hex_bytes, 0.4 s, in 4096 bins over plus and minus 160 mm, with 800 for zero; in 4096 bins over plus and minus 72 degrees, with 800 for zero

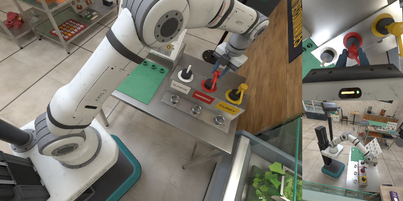R 338 463 440, 0 100 -1, 63 -1 -78, 30. Base. Camera 687, 7 85 52, 100 -9 0

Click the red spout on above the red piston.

8048008DA800800800FF9800800800
